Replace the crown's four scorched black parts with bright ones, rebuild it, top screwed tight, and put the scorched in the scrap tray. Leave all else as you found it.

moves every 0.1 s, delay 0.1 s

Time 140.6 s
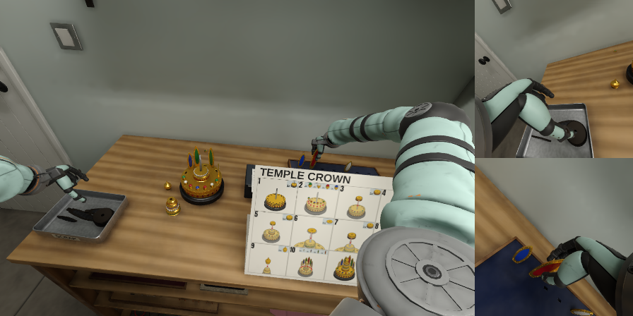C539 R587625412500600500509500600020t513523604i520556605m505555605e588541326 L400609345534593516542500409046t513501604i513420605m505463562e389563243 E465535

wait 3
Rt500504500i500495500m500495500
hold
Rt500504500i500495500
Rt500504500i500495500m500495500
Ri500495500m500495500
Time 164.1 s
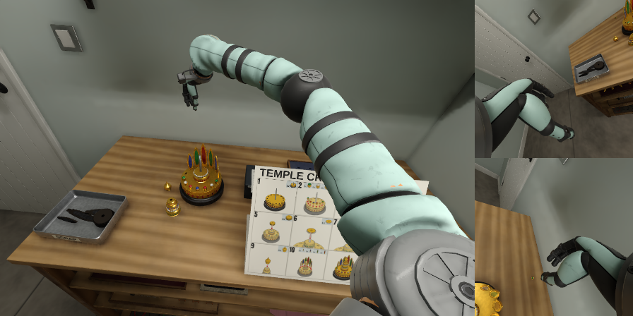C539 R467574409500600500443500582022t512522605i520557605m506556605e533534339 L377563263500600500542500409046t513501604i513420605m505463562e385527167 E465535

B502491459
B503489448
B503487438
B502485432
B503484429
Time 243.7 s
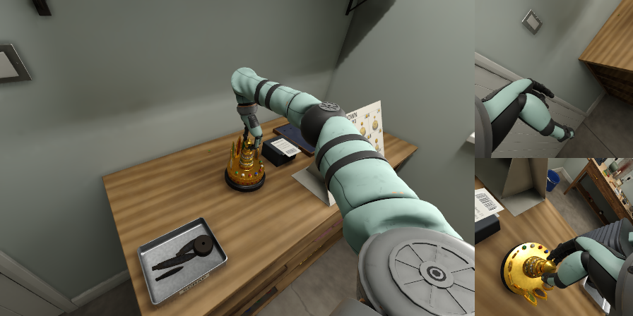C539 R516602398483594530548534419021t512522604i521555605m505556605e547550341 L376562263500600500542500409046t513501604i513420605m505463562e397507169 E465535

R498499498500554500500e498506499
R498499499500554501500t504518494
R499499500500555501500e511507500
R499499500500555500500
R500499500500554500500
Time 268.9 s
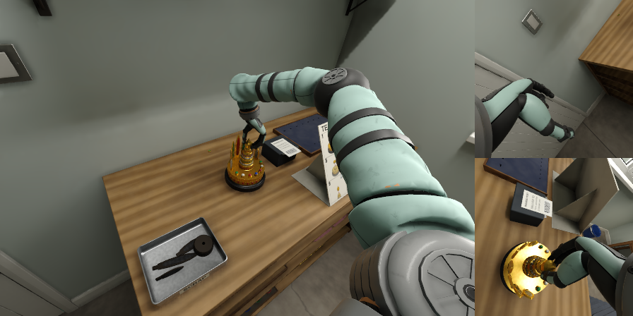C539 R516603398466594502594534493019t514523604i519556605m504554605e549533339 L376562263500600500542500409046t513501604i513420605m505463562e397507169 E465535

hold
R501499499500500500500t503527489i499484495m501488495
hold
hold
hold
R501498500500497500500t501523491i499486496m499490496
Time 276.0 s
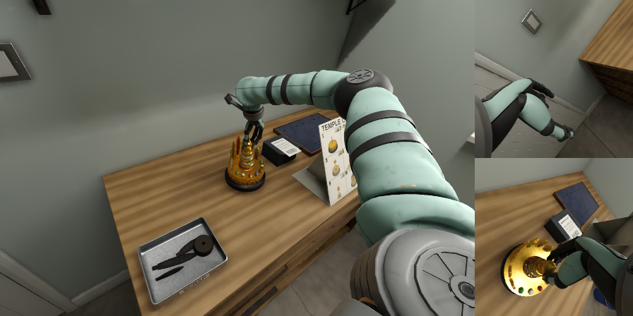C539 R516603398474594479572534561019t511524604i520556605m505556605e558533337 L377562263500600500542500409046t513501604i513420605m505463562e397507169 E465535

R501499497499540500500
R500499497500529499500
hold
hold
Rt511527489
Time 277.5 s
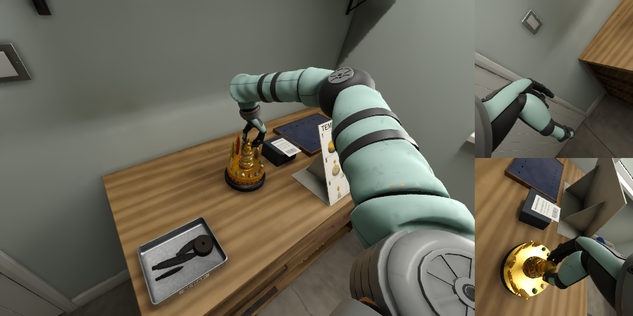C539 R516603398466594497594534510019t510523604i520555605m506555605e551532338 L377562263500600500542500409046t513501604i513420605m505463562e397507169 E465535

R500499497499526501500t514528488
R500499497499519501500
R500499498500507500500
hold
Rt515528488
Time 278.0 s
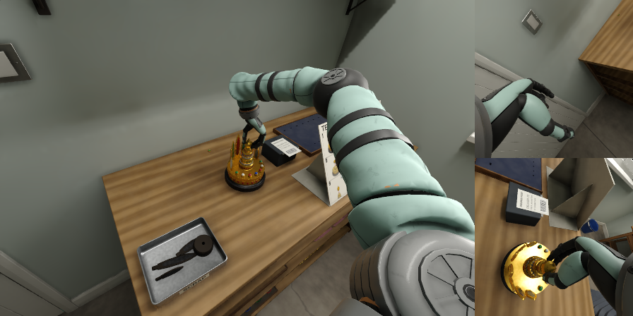C539 R516603398466594506593534486020t510523604i520555605m506556605e548533338 L377562263500600500542500409046t513501604i513420605m505463562e397507169 E465535

R500499498499501500500t511522492i498489496m499489495
Rt497507498i500497499m500496499
R499497497t492498500i500501500m500501500
Rt493498500i500502500m500501500
R500495497t494498500i500502500m500501500
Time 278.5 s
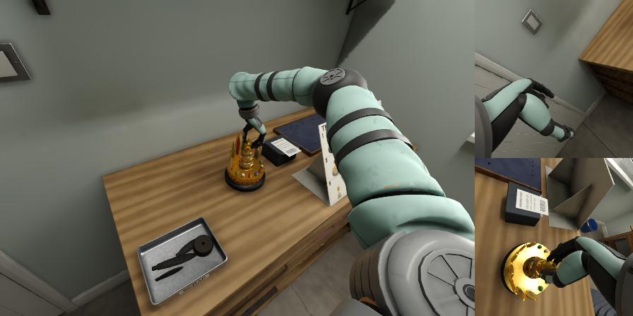C539 R516603398466594506593534485021t516523604i521555605m506557606e548533338 L377562263500600500542500409046t513501604i513420605m505463562e397507168 E465535

R500485497t497498500i500502500m500502500
R500474498t499494500i500505500m500505500e495486497
R500463499t501489500i499512500m500511499e493480495
R500455499t501491500i499509500m500508499e494478493
R501450499m500505500e493478492
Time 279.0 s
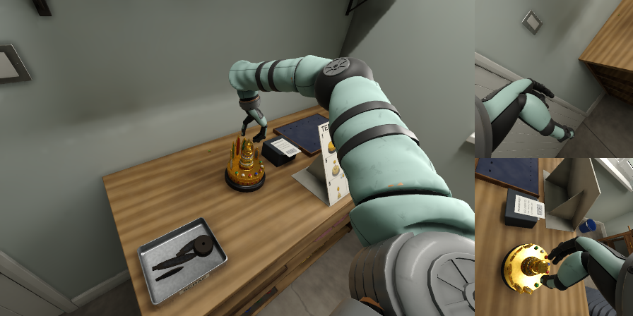C539 R516590398466594506593534485038t511514604i520565605m506565605e547524336 L377562263500600500542500409046t513501604i513420605m505463562e397507169 E465535

R501449499t501498500i500501500e491479492
R501458499e489485494
R501471499
R501485499
hold
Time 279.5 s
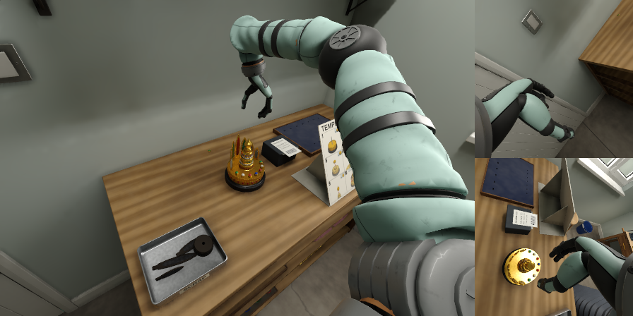C539 R516569398466594506593534485045t512511604i520568605m506568605e545516333 L377562263500600500542500409046t513501604i513420605m505463562e397507169 E465535

hold
hold
hold
hold
hold
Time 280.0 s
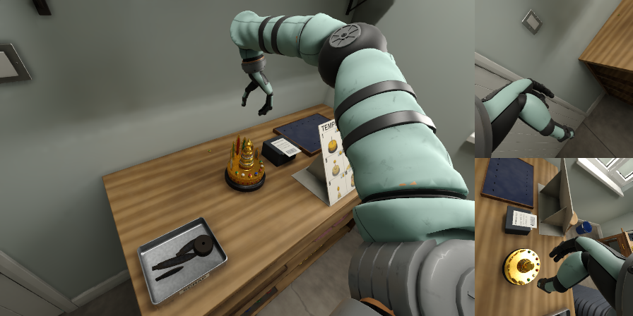C539 R516569398466594505593534485045t512511604i520568605m506568605e544516333 L377562263500600500542500409046t513501604i513420605m505463562e397507169 E465535

hold
hold
hold
hold
hold
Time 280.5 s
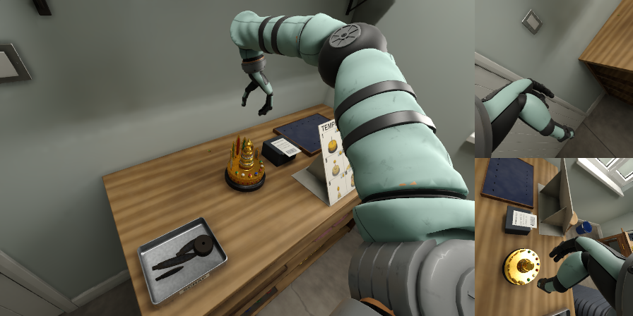C539 R516569398466594505593534485045t512511604i520568605m506568605e544516333 L377562263500600500542500409046t513501604i513420605m505463562e397507169 E465535

done
